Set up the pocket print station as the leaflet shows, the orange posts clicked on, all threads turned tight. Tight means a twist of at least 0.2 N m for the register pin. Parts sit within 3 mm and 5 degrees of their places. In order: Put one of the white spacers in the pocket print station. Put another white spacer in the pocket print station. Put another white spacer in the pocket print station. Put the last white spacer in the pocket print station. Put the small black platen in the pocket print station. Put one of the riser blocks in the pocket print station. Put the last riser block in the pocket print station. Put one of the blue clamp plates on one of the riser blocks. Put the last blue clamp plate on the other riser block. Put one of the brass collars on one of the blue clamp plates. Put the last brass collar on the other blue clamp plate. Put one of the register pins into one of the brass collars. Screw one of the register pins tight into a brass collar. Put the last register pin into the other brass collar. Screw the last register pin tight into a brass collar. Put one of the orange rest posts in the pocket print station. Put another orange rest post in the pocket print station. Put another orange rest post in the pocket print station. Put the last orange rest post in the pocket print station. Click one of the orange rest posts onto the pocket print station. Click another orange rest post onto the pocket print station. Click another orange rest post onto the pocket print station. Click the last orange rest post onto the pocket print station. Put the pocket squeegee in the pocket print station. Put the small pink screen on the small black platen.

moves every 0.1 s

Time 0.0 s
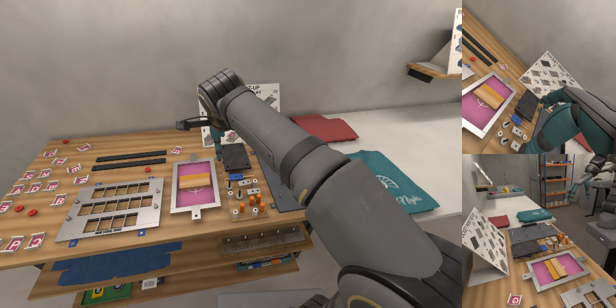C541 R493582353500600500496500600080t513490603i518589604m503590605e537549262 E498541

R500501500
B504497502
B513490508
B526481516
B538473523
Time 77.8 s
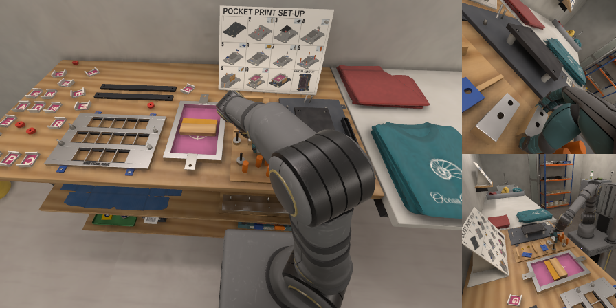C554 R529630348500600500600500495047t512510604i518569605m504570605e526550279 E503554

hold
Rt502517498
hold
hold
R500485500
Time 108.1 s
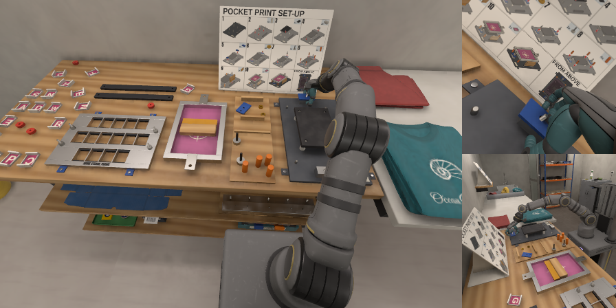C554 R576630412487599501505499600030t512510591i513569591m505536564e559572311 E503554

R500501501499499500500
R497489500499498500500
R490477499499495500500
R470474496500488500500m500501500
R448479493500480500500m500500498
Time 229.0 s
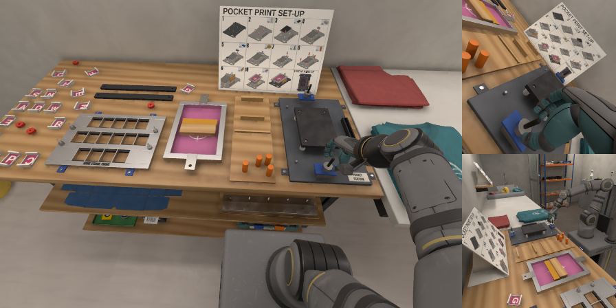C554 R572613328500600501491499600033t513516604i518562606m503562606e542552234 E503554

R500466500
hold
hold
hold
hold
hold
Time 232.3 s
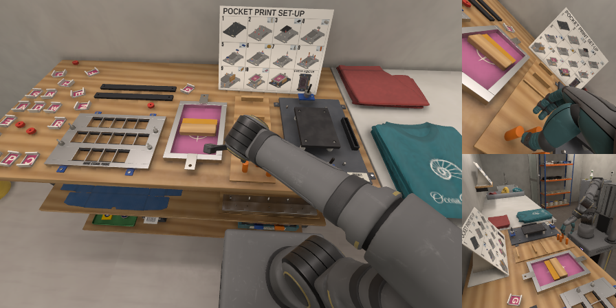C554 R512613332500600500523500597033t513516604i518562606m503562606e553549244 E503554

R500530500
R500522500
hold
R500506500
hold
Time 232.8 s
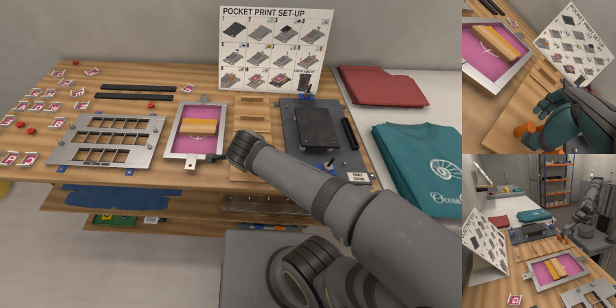C554 R512620332500600500523500597033t513516604i518562606m503562606e551548245 E503554

R501502500
hold
R501503500t500502500i500497500m500498500
R501510500t500504499m500498499
R502517499t501512498i499491498m500495499
R502516499t500502500i500497500m500499500
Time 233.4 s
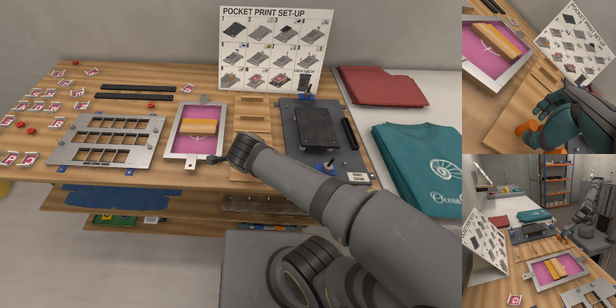C554 R512622332500600500523500597029t513519604i518560605m503560605e551548246 E503554

Rt500509498i499493498m500496499
R501506500t499495501i500504500m500501500
Ri500504500
hold
Ri500502501
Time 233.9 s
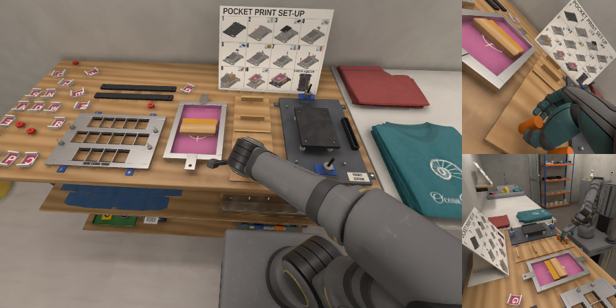C554 R512625332500600500523500597027t512519604i518559605m503559605e550548246 E503554

Rt500502501i500499501m500498501
Rt500505500i500496500m500496500
Ri500495500m500495500
Rt500505500i500494500m500495500
Rt500504500m500495500
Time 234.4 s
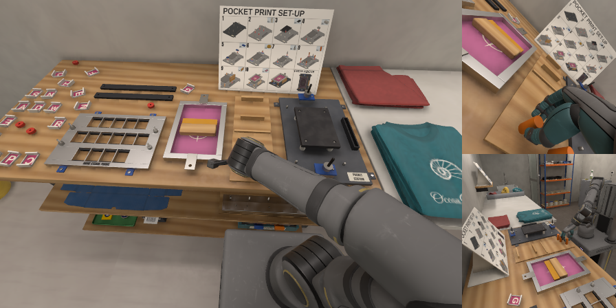C554 R512625332500600500523500597017t513524604i518554605m503554605e550548246 E503554

Rt500504500i500495500m500495500
Rt500504500i500494500m500495500
Rt500499500i500499500m500495500
Rt501505498i500497498m500499499
Rt501511496i500495497m501499498
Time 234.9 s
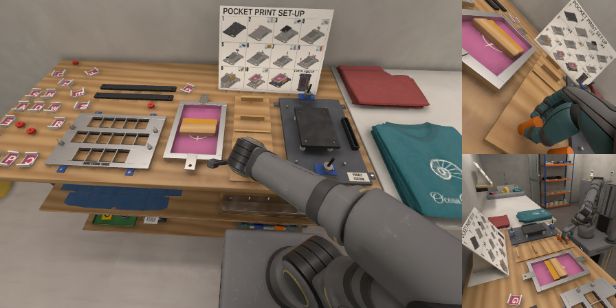C554 R512625332500600500523500597012t513525604i518551605m503550605e550548246 E503554

Rt501514496i500493498
Rm500497499
Rt501511497m500496499
Ri499492497m500495498
hold
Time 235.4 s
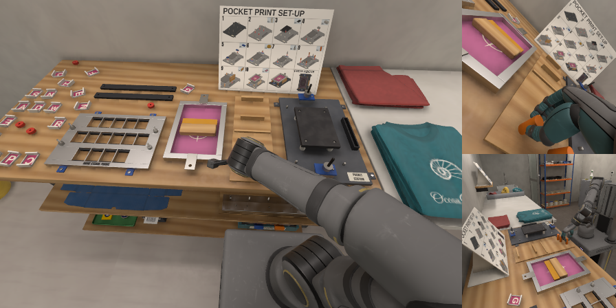C554 R512625332500600500523500597011t513527604i518551605m503551605e550548246 E503554

Ri499492497
Rt501512496
R500498500i499492497
R500486500
R501471501
R504453506
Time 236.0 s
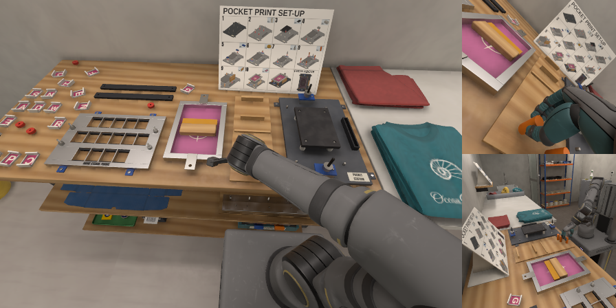C554 R512622332500600500523500597011t513527604i518551605m503551605e551548245 E503554

R508443513
R519452530501500500500
R530469547
R539486561
R543495569502500500500
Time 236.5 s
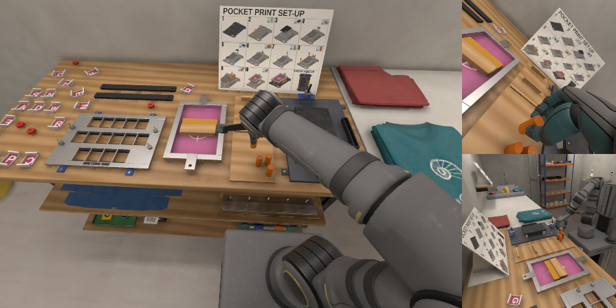C554 R519606343499600500523500597011t513527604i518551605m503551605e551548248 E503554

R545499571
R546501572503500499500
R547502572
R547502572503500499500
R547502572
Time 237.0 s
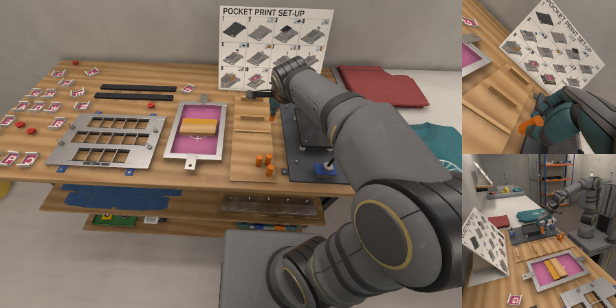C554 R536605370500600502522498597011t513527604i518551605m503551605e543546266 E503554

R546502572503500499500
R546502573
R544506570503500500500
R537520558
R527534542
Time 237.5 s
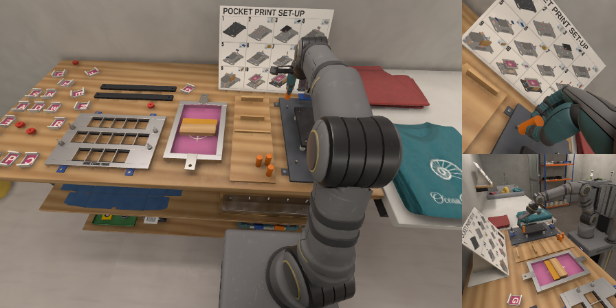C554 R553606397500600504522496597011t513527604i518551605m503551605e539553291 E503554

R516542525
R508541513
R503530505
hold
hold
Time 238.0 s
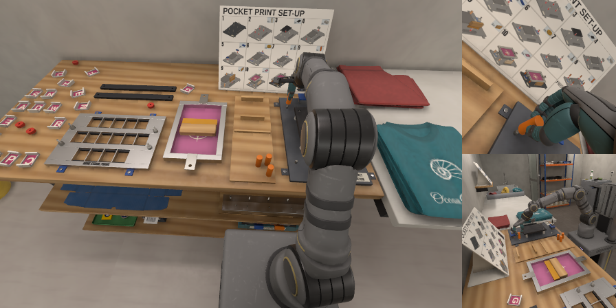C554 R557619403500600505522495597011t513527604i518551605m503551605e540557299 E503554

hold
hold
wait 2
R500501500499500500500
R500502500497500500500
R500504501
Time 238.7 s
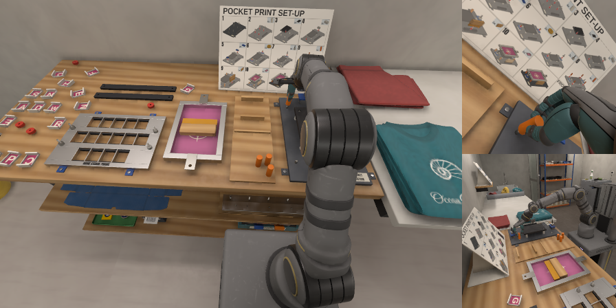C554 R556619403500600505522495597011t513527604i518551605m503551605e540558299 E503554

R500505500
R500506500
R500507500
R500508500
R500508500
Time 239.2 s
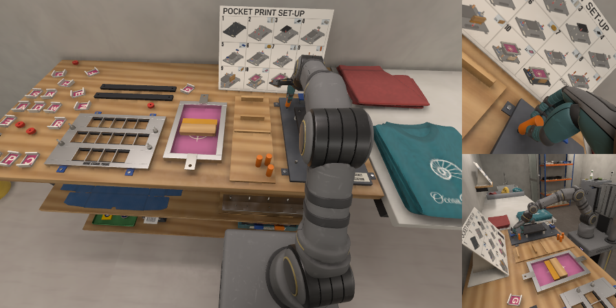C554 R556621403500600503522497597011t513527604i518551605m503551605e540558300 E503554

R500508500
R500509500
R500509500
R500508500
R500506500
